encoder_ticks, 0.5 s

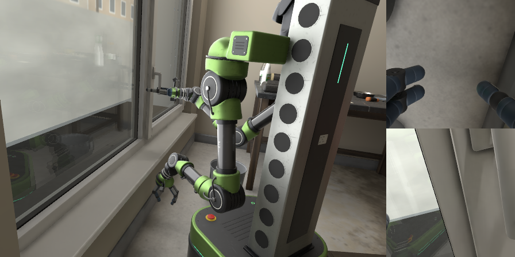R joints -21 35 89 76 -63 43, 722 170 729, 76 65 -2, 65 -75 -14, 126, tips 0 -75 145, 12 72 147, -12 75 146. L joints -1 -20 113 156 66 54, 385 237 240, 2 -13 -99, 69 72 -8, 54, tips 0 36 145, 12 -35 146, -12 -35 147. Torso joints 109. Camera -583 794 967, 78 -55 -29, -55 -83 10
1815,2447,3058,2914,1333,2534,126,0,-75,145,12,72,147,-12,75,146,2038,1820,3338,3828,2799,2660,54,0,36,145,12,-35,146,-12,-35,147,109

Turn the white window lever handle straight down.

1799,2448,3058,2939,1346,2546,116,0,-75,145,12,60,151,-12,32,154,2039,1820,3338,3830,2797,2660,55,0,36,145,12,-35,146,-12,-35,147,109
